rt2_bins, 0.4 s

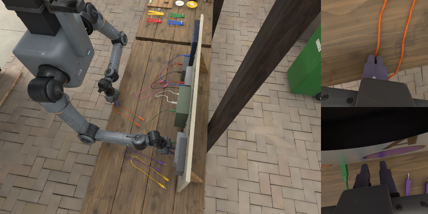R 598 -281 73, 50 -1 -87, -1 -100 0, 21. L 166 20 17, 24 -10 -97, -39 -92 0, 3. Base. Camera 580 -614 1242, -7 47 -88, 99 15 0

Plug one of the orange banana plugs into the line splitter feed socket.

0 128 128 128 128 128 128 197 128 128 128 128 128 128 199 128 128 128
